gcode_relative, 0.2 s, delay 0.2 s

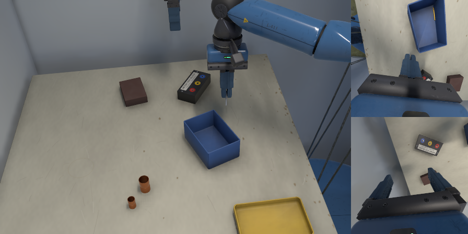R 563 -204 196, 0 0 -100, 0 100 0, 94. L 439 33 109, 1 14 -99, 100 -3 1, 3. Camera 524 878 803, 4 -74 -67, -100 0 -7

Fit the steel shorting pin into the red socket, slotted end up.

T2 G91 G1 X22.2 Y-25.2 Z-2.4 A-7.9 B0.7 C0.5 S0.3
